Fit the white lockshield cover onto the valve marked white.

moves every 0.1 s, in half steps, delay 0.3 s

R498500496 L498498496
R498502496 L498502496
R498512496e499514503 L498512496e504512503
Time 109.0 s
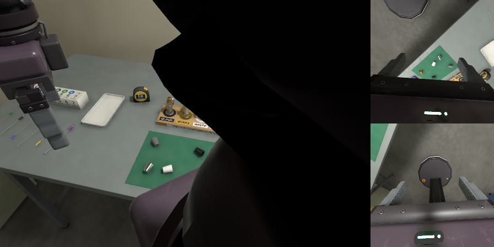C544 R507551249500600500550500413110e502488173 L451557309500600500450500587110e379494285

R500524496e499528503 L499524498e504526500
R500536496e499538503 L501534497e504536500
R499544498e505542502 L500544496e501542506
R499548498e507544501 L498548496e500544509
R498546496e505544502 L499544498e501542506
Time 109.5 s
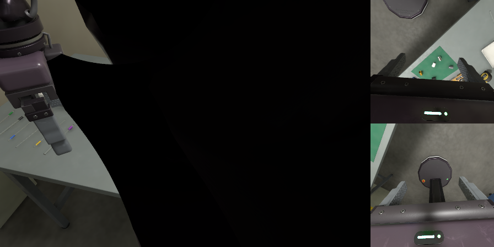C544 R507555249500600500550500413110e502491173 L451561309500600500450500587110e379498285

R498542496e503542501 L498540496e501540502
R498538496e501540502 L500538496e503538501
R500536496e499540503 L500536496e504538500
R501536497e499540503 L498536496e504538500
R499538498e499540503 L499538498e503538501
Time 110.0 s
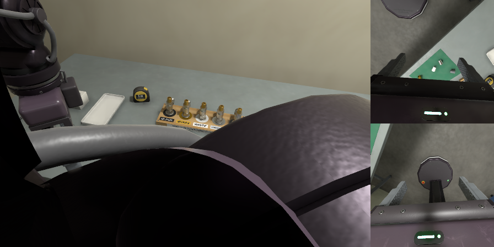C544 R507568249500600500550500413110e504503173 L451574309500600500450500587110e378509286

R498538496e499540503 L499538498e503538501
R498540496e501540502 L498538496e502540504
R498538496e499540503 L498536496e503538501
R498538496e499540503 L498538496e503538501
R499536498e498540501 L501536497e503538501
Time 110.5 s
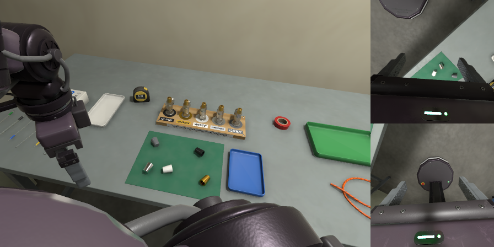C544 R507579249500600500549500413110e503514173 L451585309500600500450500587110e378520286

R501534497e496538502 L501534497e504536500
R500528496e492536502 L498528496e505534493
R498518496e490526503 L498516496e505524493
hold
hold
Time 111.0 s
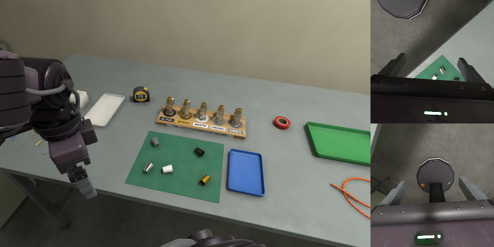C544 R507589249500600500549500413110e503525173 L451595309500600500450500587110e379531286

hold
hold
hold
L512502510501502497460
L526504525502506495460
L543506541503508492460
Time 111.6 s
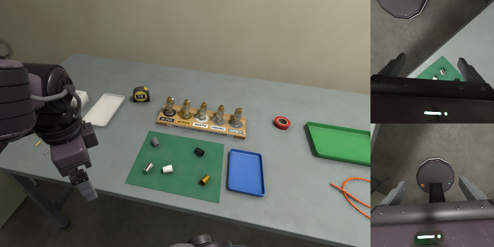C544 R507591249500600500550500413110e502528173 L451597309500600500450500587110e379534285

L555508553505510491500
L564512562504512489500
L569518568505514487460
L569528568506514486461
L568536565506514486500e540524558
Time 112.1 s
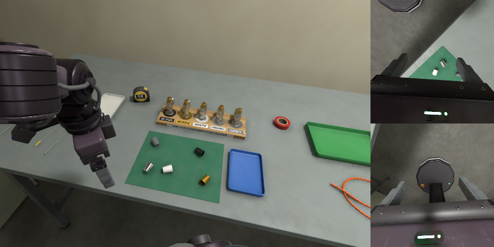C544 R507591249500600500550500413110e502528173 L460598318505600501455501590096e385534290

L564548558506514486500e535534561
L559560551509514487500e526542561
L544562534507512488500e514546556
L528556520505510488500e504540540
L515544508505506493500e499528525
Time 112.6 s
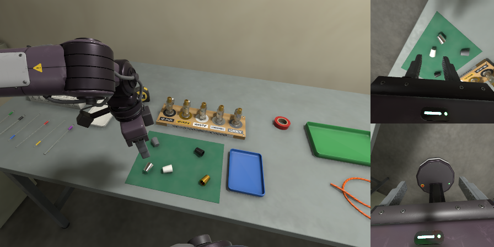C544 R507591249500600500550500413110e502528173 L479608336517599503468502595043e396538304

L509530500504504496500e501518515
L504516498e500510509
Le502504504
hold
hold
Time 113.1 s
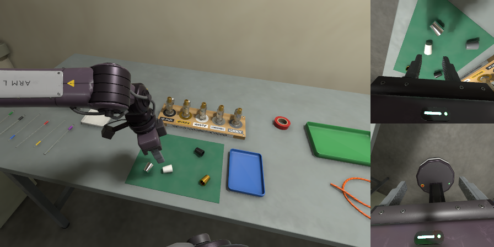C544 R507591249500600500550500413110e502528173 L486622342524597506476500597043e397547313

hold
hold
L500496496
L499496494
hold
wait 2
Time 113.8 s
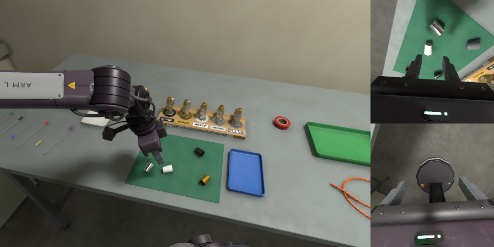C544 R507591249500600500549500413110e502528173 L487623342525597507476500597043e397548314

L504518494499502498500
L507540492
L509556491500502500500
L513560491
L512552492
L507538496
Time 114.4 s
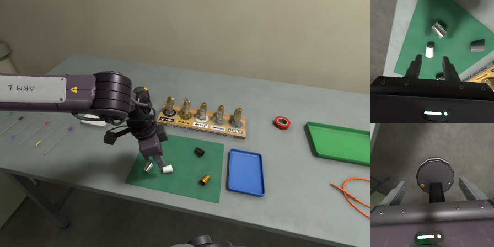C544 R507591249500600500550500413110e502528173 L487627341525597506477500597043e397550315

L504522498
L501510497
L501504497
hold
hold
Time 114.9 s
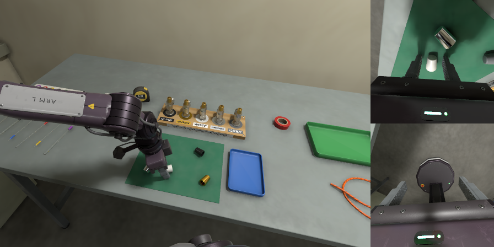C544 R507591249500600500550500413110e502528173 L490640340525597506478500597043e401553319

L504498498500500500492
L506498499500500500477
L504498500
hold
hold
L497494499
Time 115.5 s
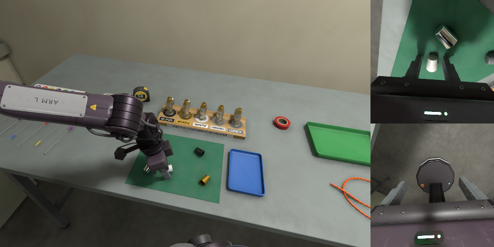C544 R507591249500600500549500413110e502528173 L491640341525597506478500597043e402553319

L502476504502502499500
L507458510505508497497
L510450515517526494500
L512448521529544490500
L514446524537554489500
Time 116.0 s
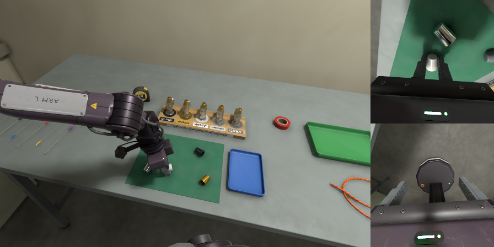C544 R507591249500600500549500413110e502528173 L491638341526596506478500598022e402552318

L516446528539558489500
L520450532543556492500e483486484
L523454538546554493500e488486486
L525456541549554496500
L525462546550552498500
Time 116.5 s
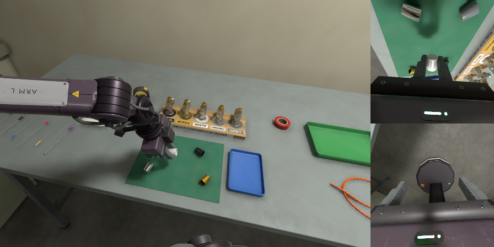C544 R507591249500600500550500413110e502528173 L495624348539590518518474595022e396549315

L526468548553548499500
L527474551554546500500
L528480553557544503500
L527484551558542505500
L527488551559540507500
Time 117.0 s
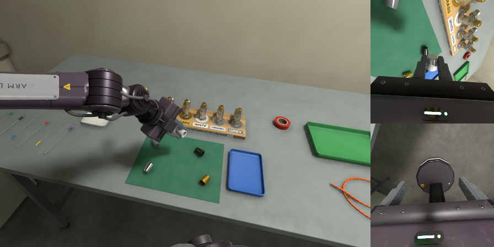C544 R507591249500600500550500413110e502528173 L502614359553578532553440559022e394547312

L528490553562538507500
L527492551563534509500
L527494551563532511500e526516521
L526494552566528512500e531520523
L526494552566524512500
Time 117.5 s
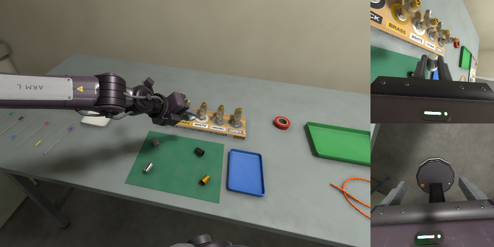C544 R507591249500600500550500413110e502528173 L511610376568557546569428488022e398547313

L527496551567522514500e543520523
L527498549566520516500e542528526
L523500542559514516500e546524520
L519500535550510511500e540526518
L516500528535506507500e526532521
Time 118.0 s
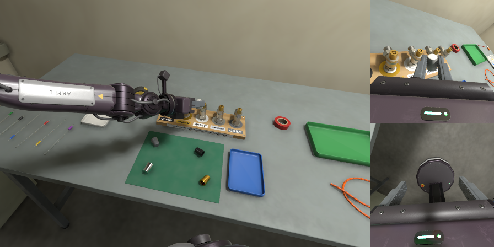C544 R507591249500600500549500413110e502528173 L519609391575534556566463435022e407551318

L509504522521502505500e520528517
L504502512510502502500
hold
hold
hold
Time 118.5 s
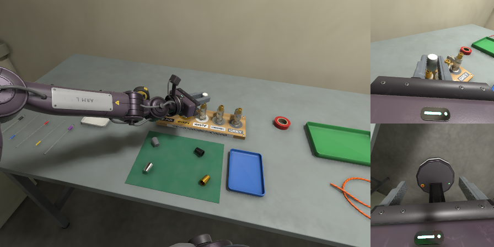C544 R507591249500600500549500413110e502528173 L524610402577518560562499421022e415557323

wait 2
L499500498500500500490
L500504500500500500490
L500506500500500500490
L499506498
L499508498
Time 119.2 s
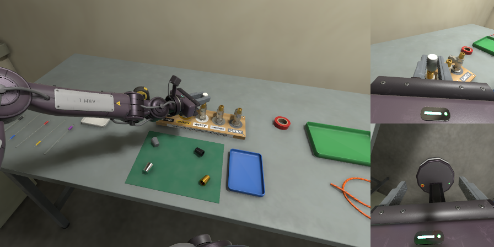C544 R507591249500600500550500413110e502528173 L524610402578518560561500421022e416558323

L499508498
L499508498
L498508496
L498508496
L498512496
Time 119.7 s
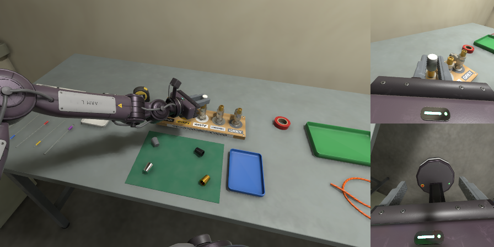C544 R507591249500600500550500413110e502528173 L524613403578518560561500421021e417559324

L501514497
L501512497
L499514498
L499516498
L499514498
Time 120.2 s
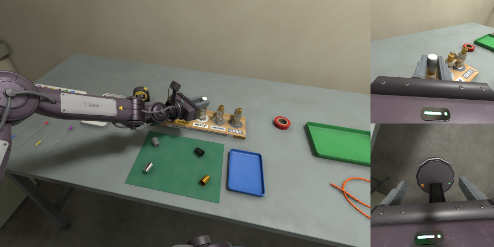C544 R507591249500600500550500413110e502528173 L524615403578517560561500421021e417561325

L499520498
L499524498
L499528498
L499530498
L500532500
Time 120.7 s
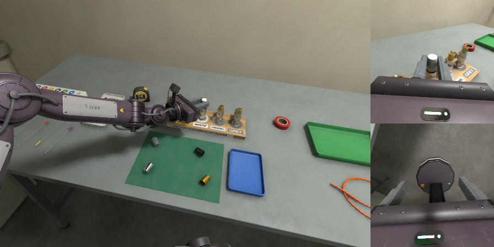C544 R507591249500600500550500413110e502528173 L524617403578516560561500421021e418562325

L500500500498500501500
L500500500497500504500
hold
L501500497
hold
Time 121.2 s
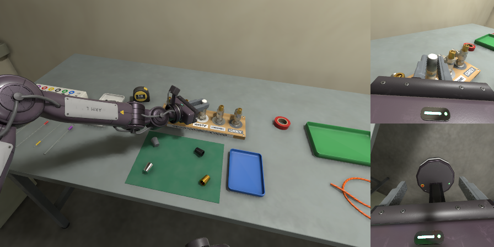C544 R507591249500600500549500413110e502528173 L524618403578515560561500421021e418563326

hold
L501498497499500503500
L501496497
hold
hold
hold
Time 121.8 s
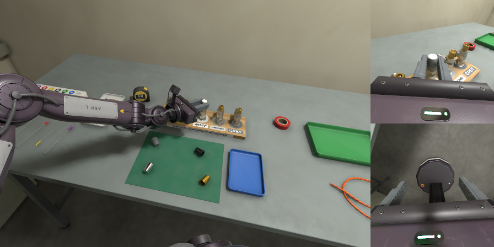C544 R507591249500600500550500413110e502528173 L524618403578517560561500421021e418562325

L499496498500500500511
hold
hold
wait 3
L495494494500500500514
L487486487
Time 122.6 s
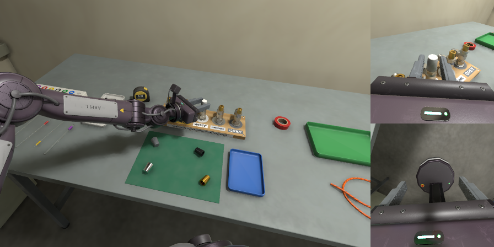C544 R507591249500600500549500413110e502528173 L524618403578517560561500421032e418562325

L473476477
L462464468
L455452462
L451440459e441464471
L449438460
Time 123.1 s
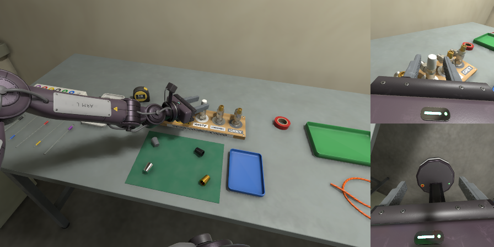C544 R507591249500600500550500413110e502528173 L520615400578518560561500421046e413560324

L452440461
L459448467
L470456475
L480472483
L491486491
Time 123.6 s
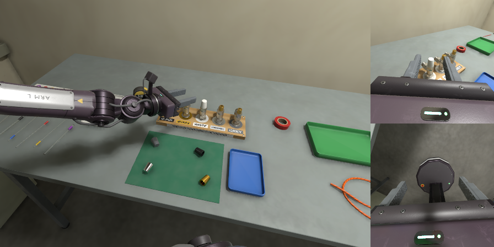C544 R507591249500600500549500413110e502528173 L507600389578517560561500421046e396550316

hold
L499498498
hold
hold
hold
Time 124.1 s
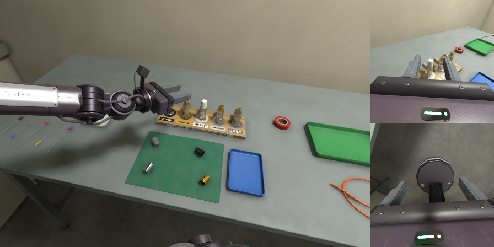C544 R507591249500600500550500413110e502528173 L504595387578518560561500421046e390547311

hold
hold
hold
hold
hold
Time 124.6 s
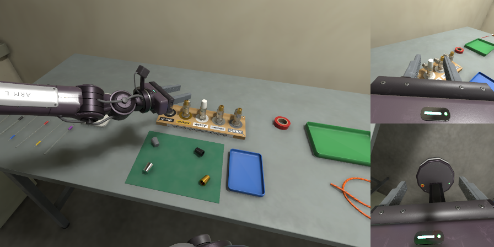C544 R507591249500600500550500413110e502528173 L504595387578518560561500421046e390547311

hold
hold
hold
hold
hold
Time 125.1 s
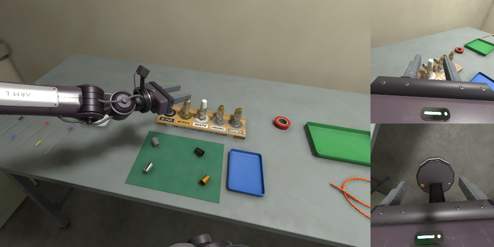C544 R507591249500600500550500413110e502528173 L504595387578518560561500421046e390547311

done
